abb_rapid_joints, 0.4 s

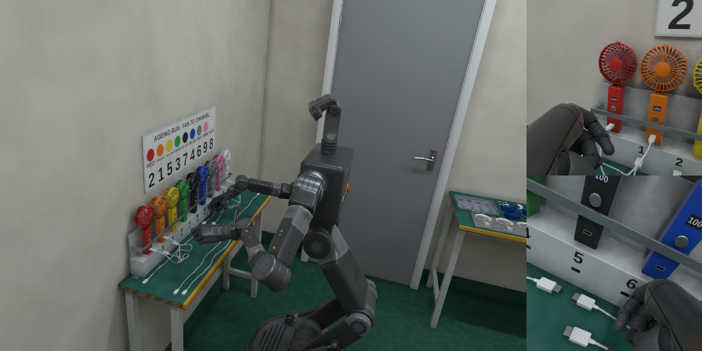R joints 27 21 -28 85 27 -61 29, 548 -146 38, -1 27 -96, 100 2 0, 10, tips 17 28 106, 18 63 107, 6 43 74, -10 40 66, -21 39 59. L joints 6 56 -41 130 -25 -64 125, 440 246 162, 67 -33 -66, -66 -67 -34, 9, tips 17 -30 106, 18 -64 108, 7 -44 74, -10 -40 66, -21 -39 59. Torso joints 352. Base. Camera -225 1486 1023, 29 -88 -38, -94 -34 7
T_ROB_R: MoveAbsJ [26.9,20.8,-27.6,85.5,27.4,-60.7,29.1], vmax, fine, tool0;
T_ROB_R: g_MoveTo 10.0;
T_ROB_R: Set_thumb [16.9,28.4,105.7];
T_ROB_R: Set_index [17.8,63.3,107.0];
T_ROB_R: Set_middle [5.9,43.4,73.7];
T_ROB_R: Set_ring [-10.3,40.2,65.7];
T_ROB_R: Set_little [-21.3,38.7,59.0];
T_ROB_L: MoveAbsJ [6.2,55.9,-40.9,129.8,-25.4,-64.4,125.3], vmax, fine, tool0;
T_ROB_L: g_MoveTo 9.3;
T_ROB_L: Set_thumb [17.2,-29.7,105.7];
T_ROB_L: Set_index [17.6,-64.2,107.5];
T_ROB_L: Set_middle [6.5,-43.8,74.3];
T_ROB_L: Set_ring [-10.0,-39.8,65.9];
T_ROB_L: Set_little [-21.1,-38.7,59.4];
Set_torso [352.1];
Set_base [0.0,0.0,0.0];

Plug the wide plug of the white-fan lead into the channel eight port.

T_ROB_R: MoveAbsJ [27.5,19.6,-29.0,82.5,28.1,-58.4,26.8], vmax, fine, tool0;
T_ROB_R: g_MoveTo 12.0;
T_ROB_R: Set_thumb [16.9,27.7,106.5];
T_ROB_R: Set_index [17.0,66.4,107.7];
T_ROB_R: Set_middle [6.4,43.5,74.6];
T_ROB_R: Set_ring [-10.6,40.4,66.2];
T_ROB_R: Set_little [-21.1,38.5,59.4];
T_ROB_L: g_MoveTo 9.7;
T_ROB_L: Set_thumb [17.3,-29.8,105.7];
T_ROB_L: Set_index [17.5,-64.0,107.5];
T_ROB_L: Set_middle [5.7,-43.3,73.8];
T_ROB_L: Set_ring [-10.0,-39.9,65.9];
T_ROB_L: Set_little [-20.8,-38.6,59.3];
Set_base [0.0,0.2,0.0];
